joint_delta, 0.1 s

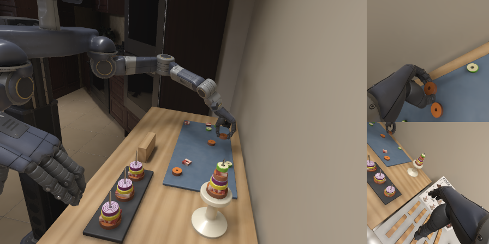R joints 76 82 -42 82 90 -103 -24, 442 -432 273, 0 1 -100, 88 48 0, 96, tips 15 -12 123, 21 106 124, 4 106 125, -13 107 122, -28 104 102. L joints 42 91 -98 68 64 -58 54, 665 306 86, 0 0 -100, -95 -33 0, 30, tips 15 -23 125, 24 -68 126, 6 -68 126, -10 -40 61, -21 -40 55. Torso joints 582. Base. Camera 717 -625 542, -24 88 -42, 94 32 12

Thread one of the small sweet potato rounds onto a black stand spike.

R500499499500499501500500 L477524512570483441580485t501489498i499505499m500504499r500500498l500500499 B500500500
